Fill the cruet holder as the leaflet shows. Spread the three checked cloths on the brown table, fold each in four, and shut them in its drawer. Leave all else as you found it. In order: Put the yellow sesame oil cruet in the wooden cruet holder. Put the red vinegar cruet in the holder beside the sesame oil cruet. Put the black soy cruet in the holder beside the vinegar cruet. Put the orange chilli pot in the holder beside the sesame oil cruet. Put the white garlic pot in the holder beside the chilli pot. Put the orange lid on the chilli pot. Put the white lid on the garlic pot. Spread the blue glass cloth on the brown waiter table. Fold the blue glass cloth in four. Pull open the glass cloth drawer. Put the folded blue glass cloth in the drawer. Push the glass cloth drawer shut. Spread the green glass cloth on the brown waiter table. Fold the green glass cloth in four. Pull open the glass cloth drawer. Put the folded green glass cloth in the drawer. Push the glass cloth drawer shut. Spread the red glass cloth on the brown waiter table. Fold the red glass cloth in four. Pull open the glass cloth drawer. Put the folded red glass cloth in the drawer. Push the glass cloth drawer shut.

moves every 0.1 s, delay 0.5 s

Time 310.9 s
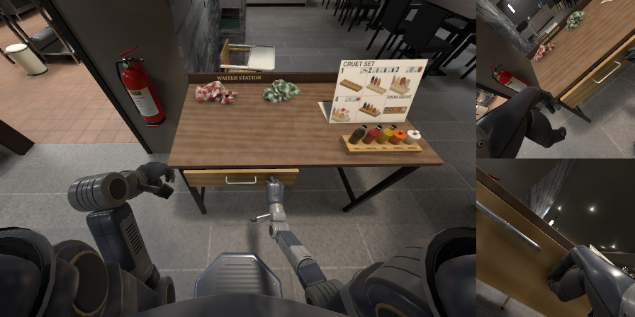C553 R534685357500554584500416554000t514535623i522544623m506544622r490541560l479540555e550630244 L439622319500600501490501400035t515478624i524428625m507428625r490460566l479461560e444630246 E500554

R503498513i504510502
R503498513i503510502
R502498513i503510502
R503498512i503510502
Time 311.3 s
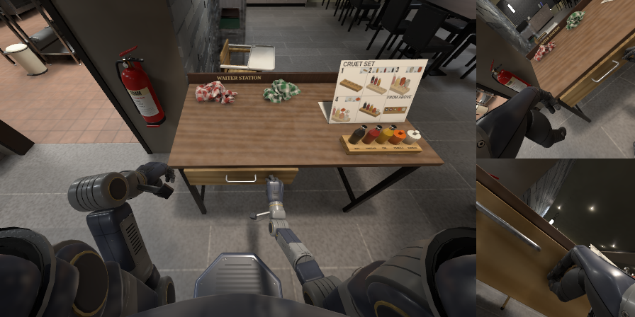C553 R534685359500555584500416555000t514535623i522543623m506544622r490541560l479540555e549630246 L439622319500600501490501400035t515478624i524428625m507428625r490460566l479461560e445630246 E500554

R501500500500500500500t500503499i504510502
Ri504511502
hold
R501499502i502508501
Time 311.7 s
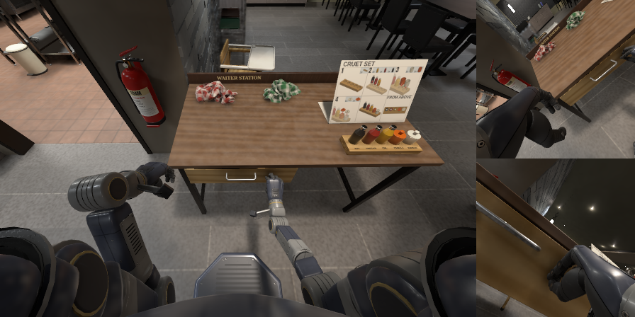C553 R534685362500555584500416555000t514535623i523543623m506544622r490541560l479540555e549630249 L439622319500600501490501400035t515478624i524428625m507428625r490460566l479461560e445630246 E500554

Ri501505502
Rt499502500i501503502
R501498502501501500500i501502502 Lt500502500i500498500m500498500
R502496498500501500500t499499500i502506502m500505502r500500501
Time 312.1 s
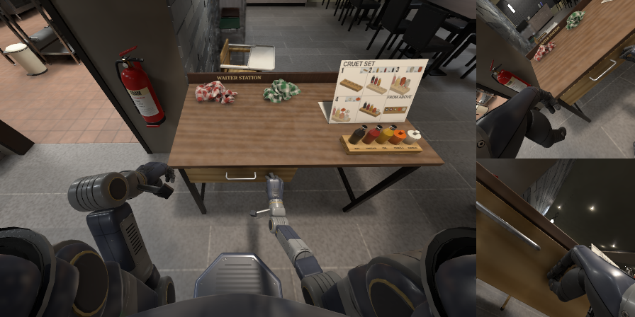C553 R534685361500555584500416555000t514536622i523546624m506546623r490541560l479540555e549630248 L439622318500600501490501400035t515478624i524428625m507428625r490460566l479461560e444630246 E500554

R502493491499501500500t499488501i502515503m500516503r500500502l500500502 L500499500i500498500
R502491480496500500500t499479501i502522502m500520502r500498503l501499503 L500499501t500501500
R502488469494500500500t500481501i501520500m500520500r500498503 L500499501
R504484461493500500500t501490500i499513499m500513499r500499503l500500502e513490453 L500498501
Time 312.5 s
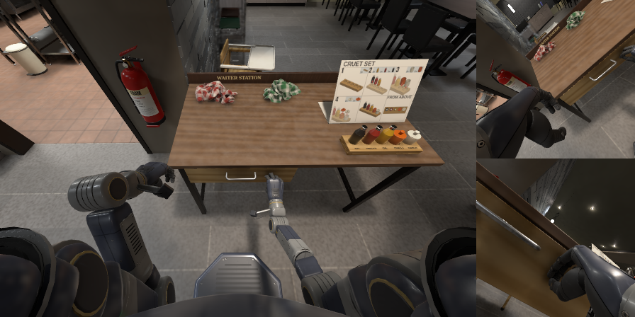C553 R534685361500555584500416555000t514537622i524548624m506546623r490541560l479540555e549630248 L439622319500600501490501400036t515478624i524428625m507428625r490460566l479461560e444630246 E500554

R504482458492500500500t501497500i498506499e513485451 L500498502
R507479462491500500500t501500500i498502500l500500501e507482453 L501498503
R510474467491500500500t500501500r500501501e502480456 L500498504
R512469475489499500500e497480461 L500498503
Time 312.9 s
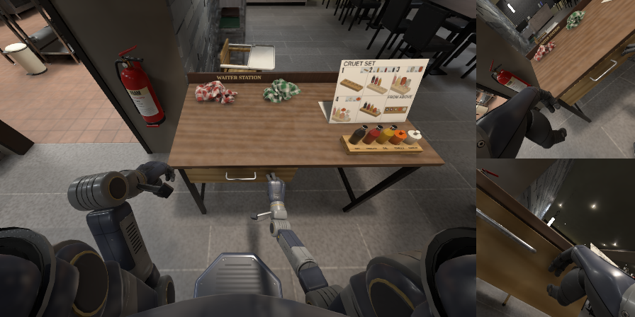C553 R535683355501558581501419558028t513522624i526566626m506564626r490540563l479539558e550630240 L439622319500600500490500400039t515480624i524426626m507426625r490460566l479461560e444630246 E500554

R515464483485499500500t500502501 L500498503
R518459488484498499500 L500499503
R519457491484498499500 L500499503
R519457493483498500500t501501500e473499501 L500498503
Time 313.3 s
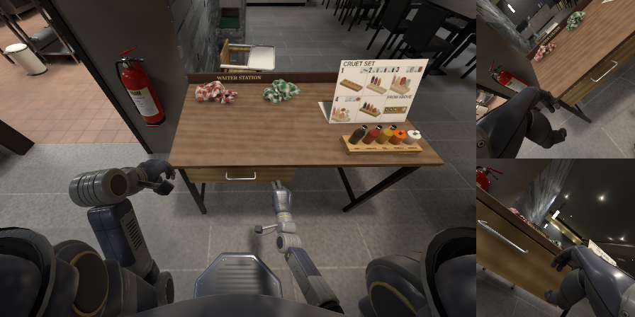C553 R537676340501567574501426567043t514516624i524574625m506574625r490540565l479539559e553624219 L439622320500600501490501400040t515480624i524426626m507426625r490460566l479461560e443630248 E500554

R519457494483498500500t501501500e483508513 L500498503
R517458495483498500500e492517525 L500498503
R513460495483498499500 L500498503
R508470496487498499500 L500499502
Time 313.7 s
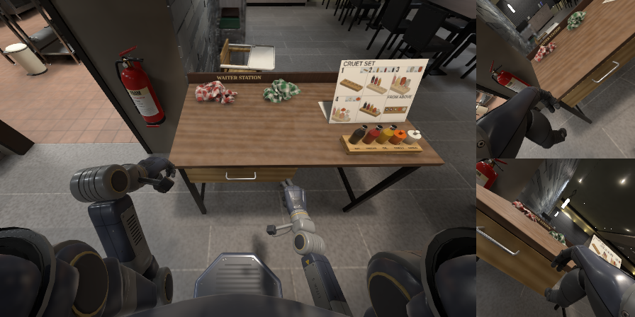C553 R543661331500581558499442581042t514518624i524575626m506574625r491540566l479539559e549615205 L439621322500600500490500400040t515480624i524426626m507426625r490460566l479461560e442630251 E500554

R503484498492499500500 L500499501
R501491499495499500500 L500499500
R501493498496499500500e508506513
R502494497496499499500e519505509 L500499499
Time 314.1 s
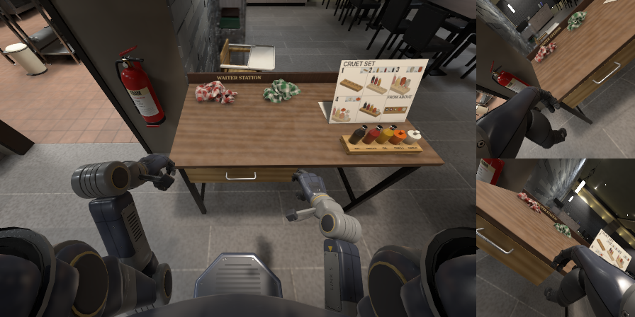C553 R552640327499594533496467594041t515519624i524575626m506574625r490540566l479539559e540618210 L439620324500600501490501400040t515480624i524426626m507426625r490460566l479461560e441630253 E500554

R501493499497499499500e527504509 L500499500
R499491502497500500500e527504513
R500490502497500500500e518504516
R501491500497499499500e509505517 L500500500
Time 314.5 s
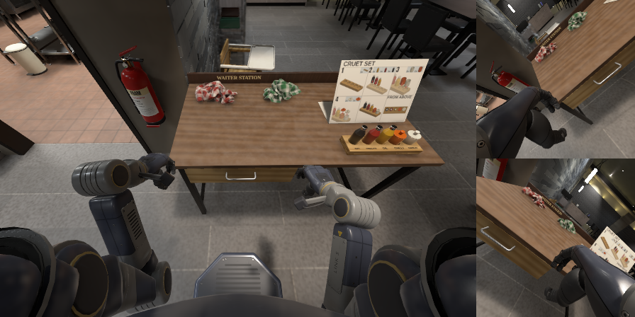C553 R554633326500598522494478597040t515519624i524575626m506574625r490540566l479539559e542625222 L439620325500600500490500400040t515480624i524426626m507426625r490460566l479461560e440630254 E500554

R500491499497499500500e504505517
R499491499497499500500e503504519 L500499500
R499492500497500500500e503504518 L500498500
R499495500498500500500e501502512 L500499500
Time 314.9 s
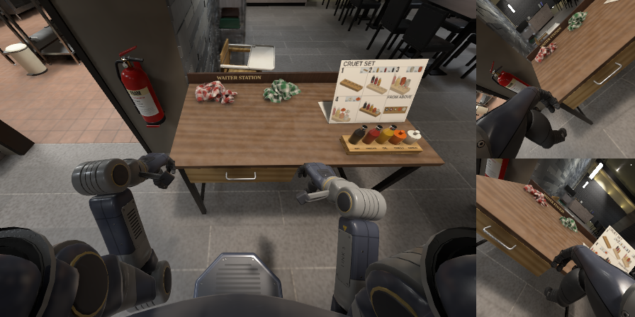C553 R554631326500598517494483598040t515519624i524575626m506574625r490540566l479539559e552627227 L439620325500600501490501400040t515480624i524426626m507426625r490460566l479461560e440630255 E500554

R500498499e500501504 L500499500
hold
hold
hold
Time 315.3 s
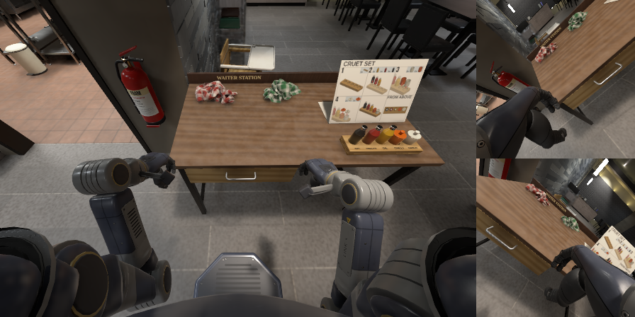C553 R554626326500599512492488599040t515519624i524575626m506574625r490540566l479539559e555628235 L439620325500600501490501400040t515480624i524426626m507426625r490460566l479461560e440630255 E500554

hold
hold
hold
hold
hold
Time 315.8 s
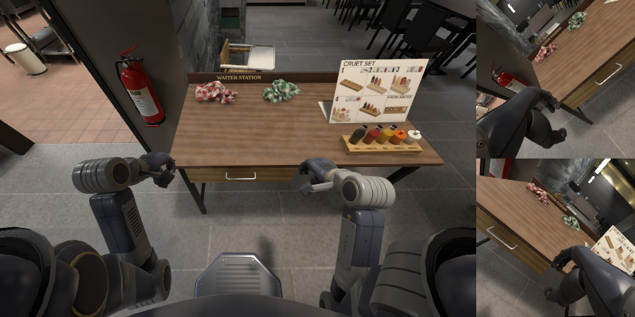C553 R554626326500599511492489599040t515519624i524575626m506574625r490540566l479539559e555629238 L439620326500600501490501400040t515480624i524426626m507426625r490460566l479461560e440630256 E500554

hold
R499500500500499500500
R498500500501498499500
R497499500502496499500
R496499501502494498500 L500499498
R495500502503492498500e497500499
R493500502504491498500
R492499502504490497500
R490498503505488497500
R490498504506487497500e498500498
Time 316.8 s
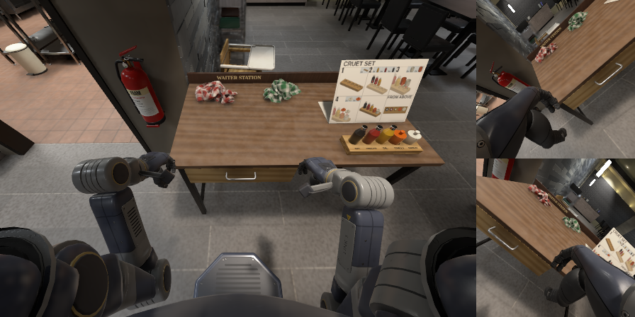C553 R553626326500599512489488599040t515519624i524575626m506574625r490540566l479539559e556629237 L439620326500600501490500400040t515480624i524426626m507426625r490460566l479461560e440630255 E500554

R489498505507486496500e496500497
R488497505508485496500e498499496
R487497505510485496500e500499494
R486496505511485496500e500499493
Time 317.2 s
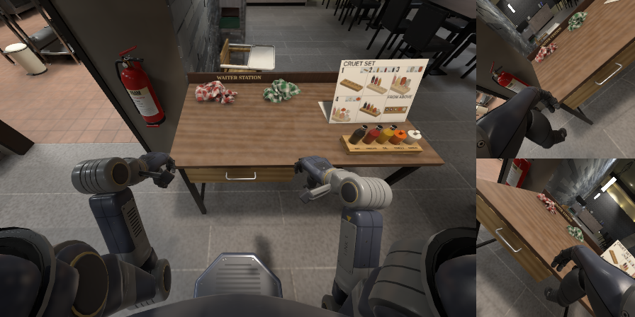C553 R550626328502598517475484596040t515519624i524575626m506574625r490540566l479539559e556629236 L439619325500600501490500400040t515480624i524426626m507426625r490460566l479461560e440630256 E500554

R486495505512485496500e500499494
R485494505513485496500e499498493
R485493506515485496500e498498493
R486491506516486497500e498498493
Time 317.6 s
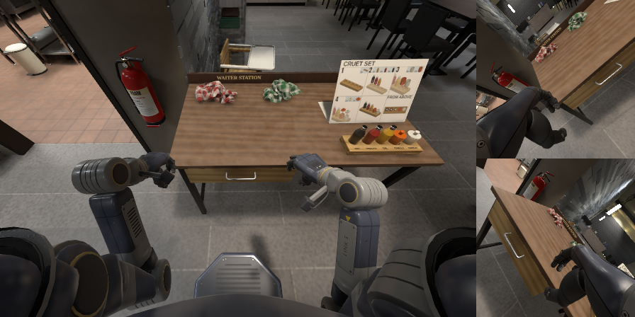C553 R545625331503596528454477586040t515519624i524575626m506574625r490540566l479539559e555628235 L439620325500600501490501400040t515480624i524426626m507426625r490460566l479461560e440630255 E500554

R487489506517488497500e498499492
R488488507519490496500e497498492
R489487508520492496500e496498492
R491484508521494497500e496498492
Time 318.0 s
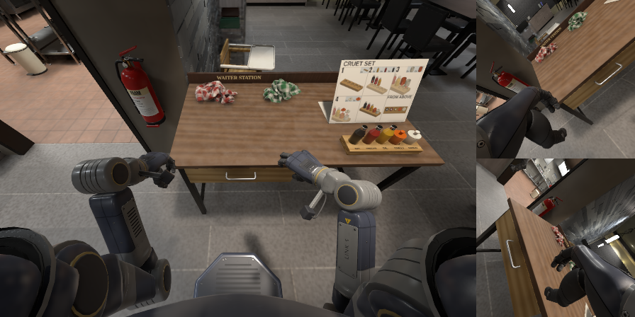C553 R539622334501589545434466568040t515519624i524575626m506574625r490540566l479539559e555628232 L439620325500600501490500400040t515480624i524426626m507426625r490460566l479461560e440630256 E500554

R492479509523497499500e495498491
R492472510524501502500e495497491
R493464511524505507500e497497493
R494460509520509513500e500498495
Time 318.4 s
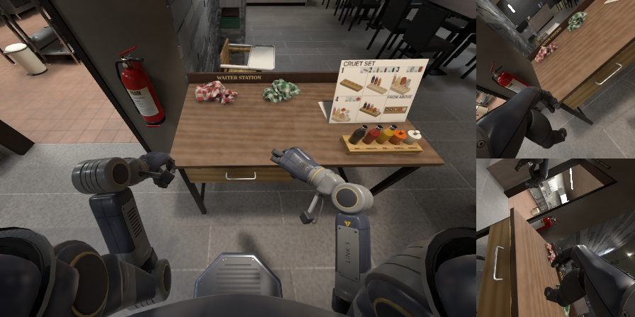C553 R533617338495574567422456544040t515519624i524575626m506574625r490540566l479539559e554627229 L439620325500600500490500400040t515480624i524426626m507426625r490460566l479461560e440630255 E500554

R497462507515511517500
R500467504510512520500
R503474502505512522500
R506482501501513523500
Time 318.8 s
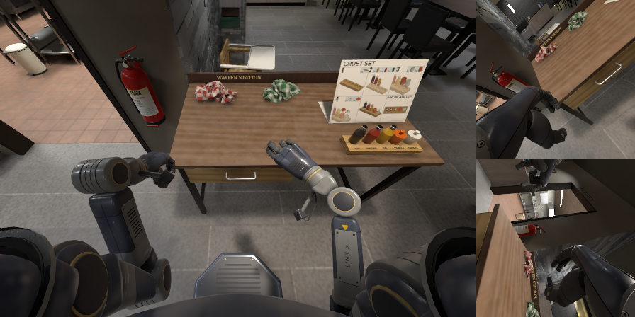C553 R529607344493548587419446524040t515519624i524575626m506574625r490540566l479539559e552626225 L439619325500600501490500400040t515480624i524426626m507426625r490460566l479461560e440630256 E500554

R508490501498513522500
R510498502494514521500
R510505504490514519500
R506515506485513516500e496505516
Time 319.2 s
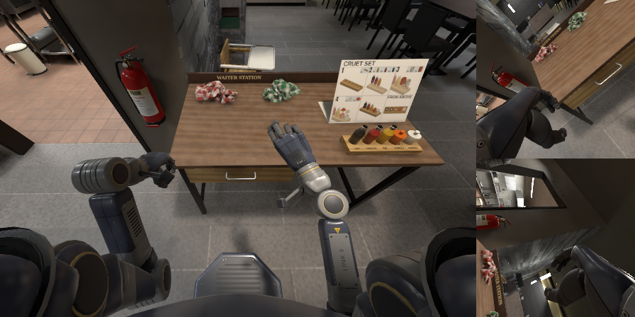C553 R528590348499525597439423520040t515519624i524575626m506574625r490540566l479539559e552625223 L439619325500600500490500400040t515480624i524426626m507426625r490460566l479461560e440630256 E500554

R502522508482511510500e490507521
R495526508479507503500e490508526
R486528506476500497500e493507530
R480528503476494493500e495505531
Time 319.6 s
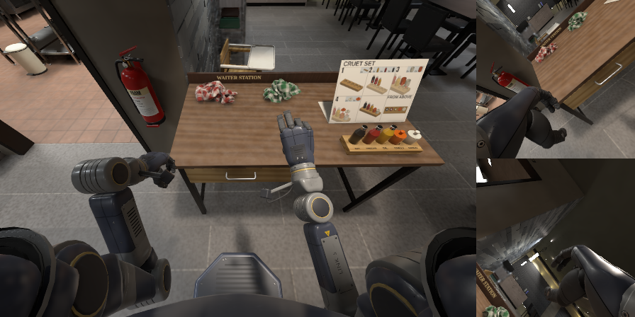C553 R532586349510530595473409531040t515519624i524575626m506574625r490540566l479539559e554625223 L439619325500600501490501400040t515480624i524426626m507426625r490460566l479461560e440630256 E500554

R478525500477489492500 L500500499
R484518498480488494500
R495507499485492500500e503501528
R507499500490498505500e507500523
